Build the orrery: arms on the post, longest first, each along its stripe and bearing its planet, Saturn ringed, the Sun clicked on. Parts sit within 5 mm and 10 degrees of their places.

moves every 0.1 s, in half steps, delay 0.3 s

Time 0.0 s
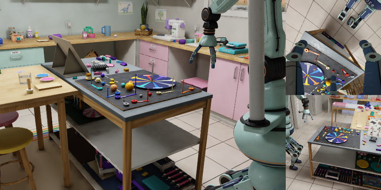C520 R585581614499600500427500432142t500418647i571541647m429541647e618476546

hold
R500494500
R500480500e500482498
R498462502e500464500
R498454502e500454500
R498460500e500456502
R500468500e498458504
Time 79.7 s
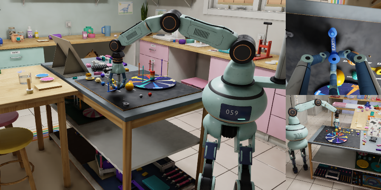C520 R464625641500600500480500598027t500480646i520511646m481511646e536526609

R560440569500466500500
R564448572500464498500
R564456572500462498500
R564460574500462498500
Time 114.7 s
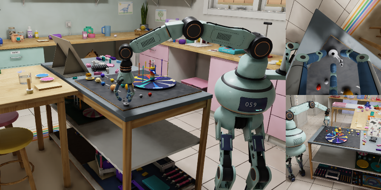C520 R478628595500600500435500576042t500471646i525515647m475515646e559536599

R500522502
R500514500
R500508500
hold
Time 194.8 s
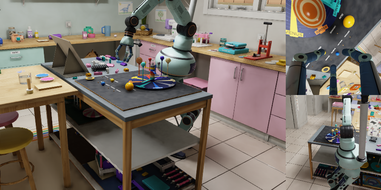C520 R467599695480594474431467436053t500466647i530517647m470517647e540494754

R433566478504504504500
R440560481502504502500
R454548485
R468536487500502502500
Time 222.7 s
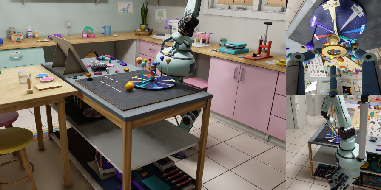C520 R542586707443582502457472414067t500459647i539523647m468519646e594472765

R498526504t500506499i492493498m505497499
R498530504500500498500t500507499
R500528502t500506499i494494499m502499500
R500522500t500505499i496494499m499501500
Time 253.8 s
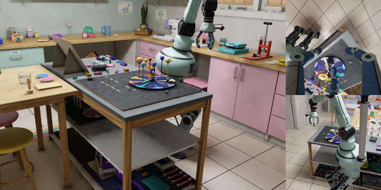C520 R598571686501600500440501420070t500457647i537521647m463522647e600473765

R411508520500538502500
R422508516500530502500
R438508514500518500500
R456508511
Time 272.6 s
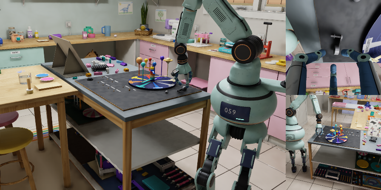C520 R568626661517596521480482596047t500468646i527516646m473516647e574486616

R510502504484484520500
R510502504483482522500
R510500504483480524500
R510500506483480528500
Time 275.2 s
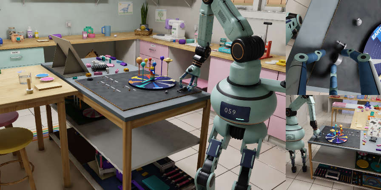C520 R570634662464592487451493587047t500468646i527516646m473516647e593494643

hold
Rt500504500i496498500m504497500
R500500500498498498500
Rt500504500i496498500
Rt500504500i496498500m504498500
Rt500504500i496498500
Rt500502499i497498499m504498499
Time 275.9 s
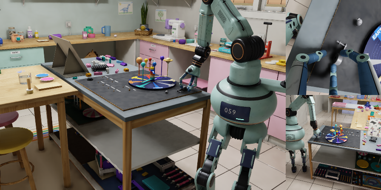C520 R570634662465592486450494587040t500472646i524514646m476514646e593494643

Rt500504498i493496497m507496497
Rt500505498i490495496m510495496
hold
Rt500504499i490496496m510496496
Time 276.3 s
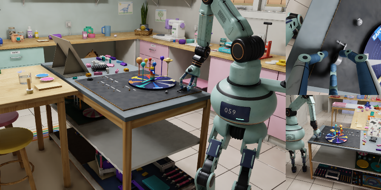C520 R570634662465592486450494587034t500476646i522512646m478512647e593494643

R498498500498500500500
R498496500494502498500
R496496500488508494500i491498497m509498497
R496496500480514490500
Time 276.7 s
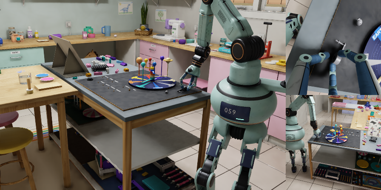C520 R570634662465592485451495587027t500481644i521509645m479509645e593494643

R496496502476514487500
R496496502474514487500
R496498504474516489500
R498498504474516489500
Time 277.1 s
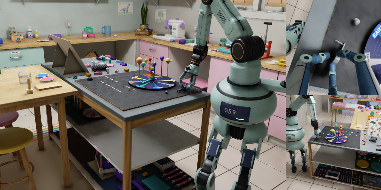C520 R570633662468592478457507590025t500482644i520508645m480508645e592494643

R498498504474516489500
R498500504474516491500
R498500504474516493500
R498500506472516493500
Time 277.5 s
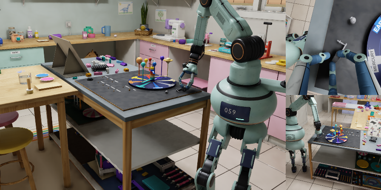C520 R569632662472589464468527591024t500482644i520508645m481508645e592498646

R498500506472516493500
R498502506474516495500t500495503i501505502m498505502
R498502504474516495500
R498502504472516495500i501506503m498506503
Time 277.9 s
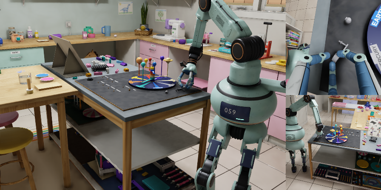C520 R568631663472582449481547586024t500482644i520507645m481507645e592504651

R498502506472516497500i500505502m499504502
R498502506472516499500i500501500m500501500
R500502504472516499500i499499499m501499499
R500500504472516499500m501498499
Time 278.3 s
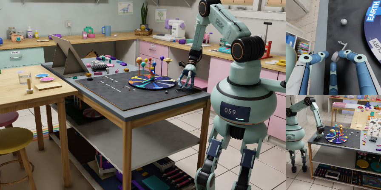C520 R568631663468571437493564576032t500477647i521513647m479513647e594511657

R500500506476514501500i500499500
R500500504480512502500i500499500
R500500502486510502500
R500500502490506502500
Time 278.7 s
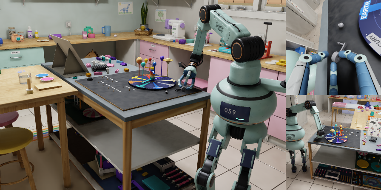C520 R568631664460557428501579562031t500477647i520513647m479512647e597521663

hold
R500500500498502500500
hold
hold
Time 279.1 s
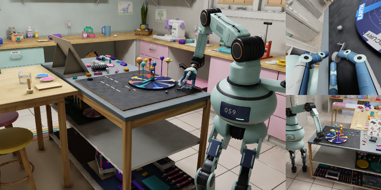C520 R567631665455549425504585553031t500477647i520512647m480512647e599526666

hold
R508494512
R513486522502500498500
R515480522512502494500
R512480512524504487500
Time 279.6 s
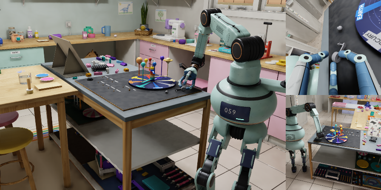C520 R568630665455549425504585553031t500477647i520512647m480512647e600526666

R502484496541506477500
R494488482555510467500
R493488474563512466500
R493490474565512468500
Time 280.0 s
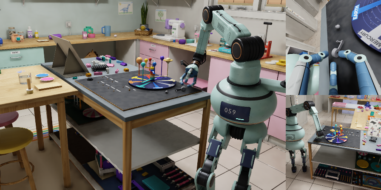C520 R570627669457562434512576563031t500477647i520512647m480512647e600513660

R495492476561512469500
R494494480553512473500
R494496484543510479500
R496496488532506485500
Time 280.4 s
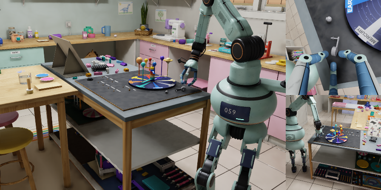C520 R569626665470590468531541586031t500477647i520512647m480512647e594494644

R498498494520504492500
R500500496510502496500
R500500498
hold
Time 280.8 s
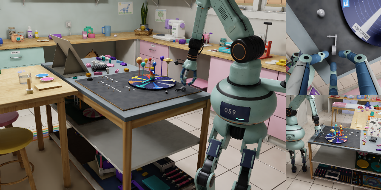C520 R569625662484599500542506591031t500477647i520512647m480512647e587484627

hold
hold
hold
R498508500500502500500
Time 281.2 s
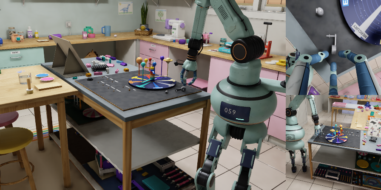C520 R569625662486599505542502591031t500477647i520512647m480512647e586483625

R496516500
R496522502500504500500
R496524502
R496522502
R498518502
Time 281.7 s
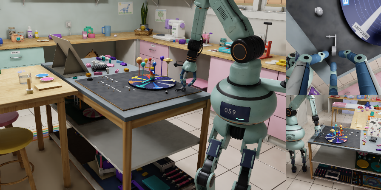C520 R568627662486599505544502590031t500477647i520512647m480512647e585485626

R498512500
R498508500
hold
hold
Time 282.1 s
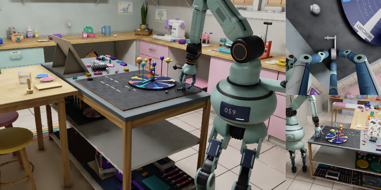C520 R568632662486599505545502590031t500477647i520512647m480512647e583489629

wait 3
R500500500502502500500t500505500i495497500m504497500
hold
Rt500505500m505497500
Rt500505500i495497500m505497500
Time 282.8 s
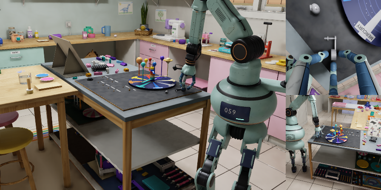C520 R568632662486599505545502590031t500477647i520512647m480512647e582489630

Rt500505500i495497500m505498500
Rt500503499i496498498m504498498
Rt500505497i492495496m507496496
Rt500507496i491494494m508495495
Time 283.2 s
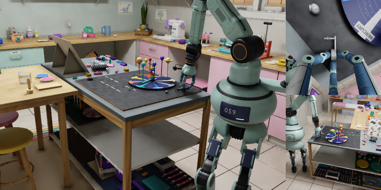C520 R568632662486599506545501589019t500483647i515509647m484509647e582489629

hold
Rt500508497i492492495m504498499
Rm501499500
Rt500508496i494491495
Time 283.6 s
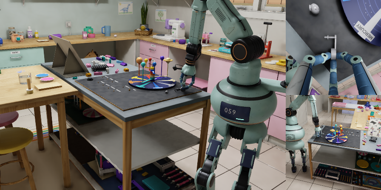C520 R568632662486599506545501589011t500485646i512509646m490506644e582489629

Ri493490495
Rt500508496i493489495
Ri494489495
hold
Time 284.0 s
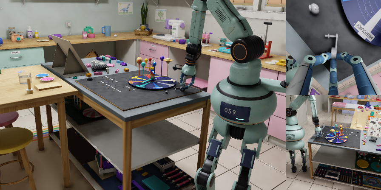C520 R568632662486599506545501589009t500486646i511509645m492504644e582489629

R500498500496502500500
R500498500490506500500
R500496502484512500500i493488494m500501500
R498496504480516500500
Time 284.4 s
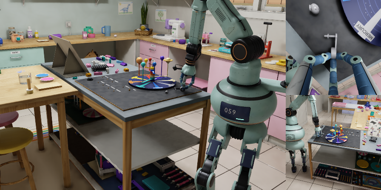C520 R568632662486599506545501589009t500486646i511508646m492504644e582489629

R500496504476518501500
R502496504474518501500
R502496504476516501500
R500496506476518503500m499499501
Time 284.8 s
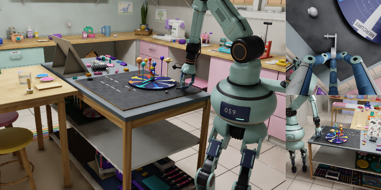C520 R567632663486599497552510585009t500486646i511508646m492505644e584490632

R500498504476518503500
R500500504476518503500
R502502504476516505500
R502502504476516507500
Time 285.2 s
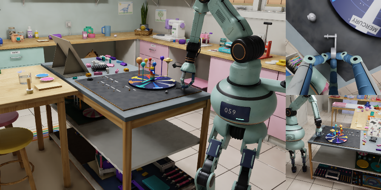C520 R567631663483597480562526574009t500486646i511508646m491505644e587493638

R502502504478518507500
R502502504478518507500
R502504504478518509500t501509496m501500500
R502506502478518509500
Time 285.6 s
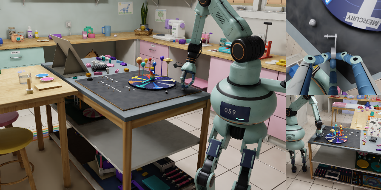C520 R567631663475590464570542557010t500486646i511508646m490505645e591499646

R502506502478518511500
R502506502478516511500
R504506502482514510500
R504506502486512508500
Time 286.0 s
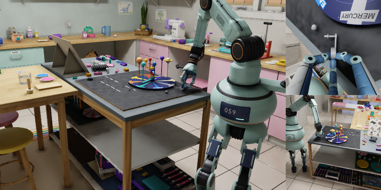C520 R567631664464581454574555539010t500486646i511508646m491505645e595505653

R500504502490510506500
R500502500
R502502498498502502500
hold
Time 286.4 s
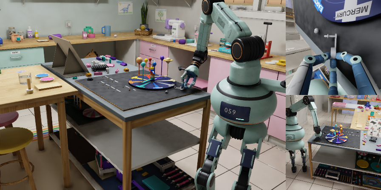C520 R568632664454573449573564525010t500486646i511508646m491505645e598509658

hold
hold
hold
Rt500505498i497494498
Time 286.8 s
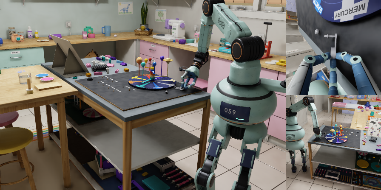C520 R568633664452570448572566522010t500486646i511508646m491505645e599511659

Rt500501500i499500500
Rt500498500i502501500m498501500
Rt500496499i504502499m496502500
Rt500495499i504501499m495503500
Rt500496500
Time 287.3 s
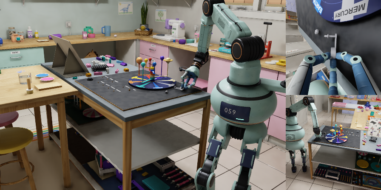C520 R568633664452570448572566522011t500485647i512509646m491505645e599511659

Rt500499500
hold
hold
R500500502
